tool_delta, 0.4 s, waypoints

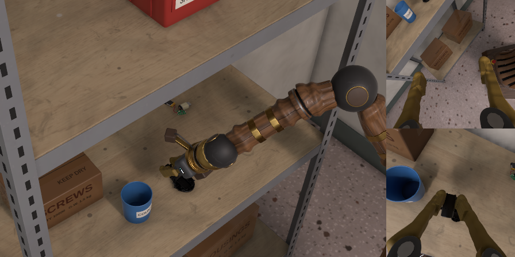R 19 1190 964, -49 78 40, 64 0 77, 20. L 185 1171 503, -17 68 71, 98 18 7, 100. Camera 1953, 4 74 68, 100 -6 0

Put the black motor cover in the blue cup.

R521416498518504478480 L500500499500500500500
